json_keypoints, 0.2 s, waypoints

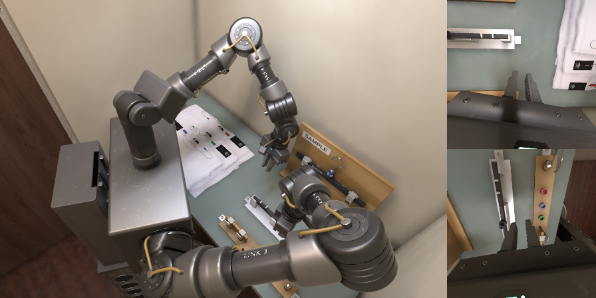R 422 -139 151, 0 1 -100, -78 -62 0, 18. L 452 117 147, -18 -4 -98, -26 96 0, 16. Base. Camera 120 -457 1005, 17 62 -77, 97 -23 3
{"right": {"points": [422.0, -140.1, 271.3, 436.9, -127.4, 151.3, 407.0, -151.2, 151.2]}, "left": {"points": [473.6, 122.0, 264.8, 447.0, 134.0, 147.0, 456.5, 99.3, 146.8]}, "base": [0.0, 0.0, 0.000]}

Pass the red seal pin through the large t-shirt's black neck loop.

{"right": {"points": [420.6, -139.3, 273.0, 435.7, -126.7, 153.1, 405.8, -150.5, 152.9]}, "left": {"points": [471.5, 122.6, 265.9, 445.1, 134.4, 148.1, 454.6, 99.7, 148.0]}, "base": [0.2, 0.0, 0.089]}
